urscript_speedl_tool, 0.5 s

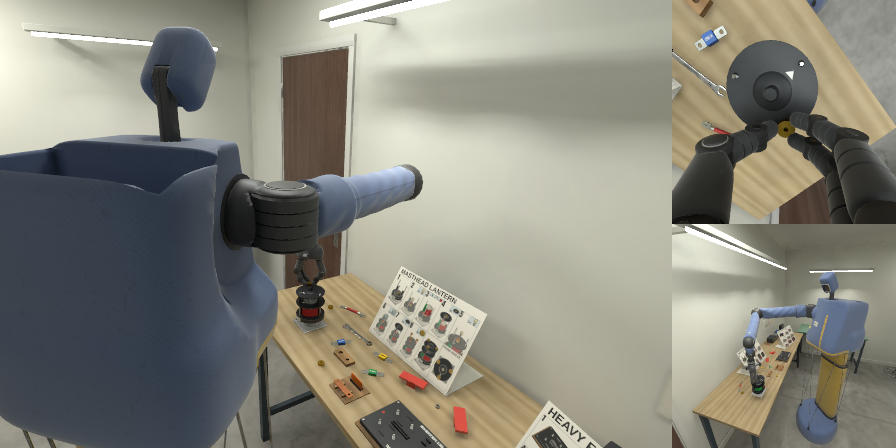R -87 752 1469, 0 100 1, -96 0 26, 13, tips 0 -19 176, 15 17 177, -15 16 178. Base. Camera 1780, 1 32 95, 100 -3 0

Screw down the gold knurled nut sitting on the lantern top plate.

speedl(in_tool([0.004, 0.001, 0.000, 0.01, 0.00, 1.84]), a=5)
rq_move(255)
set_thumb([0.000, 0.000, 0.000])
set_index([0.000, 0.000, 0.000])
set_middle([0.000, 0.000, 0.000])
set_base([0.000, 0.000, 0.000])
